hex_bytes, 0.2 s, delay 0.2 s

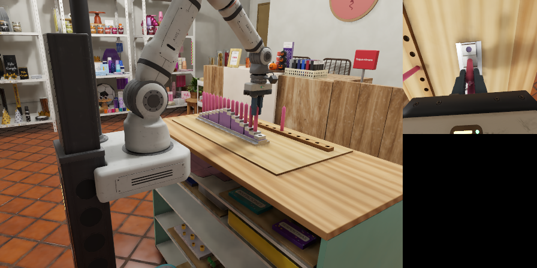R 229 270 1128, 0 100 0, -85 0 -52, 15. Base. Camera 409, 0 31 95, 100 -1 0

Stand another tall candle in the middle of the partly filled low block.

800800800800800800B0D800800800
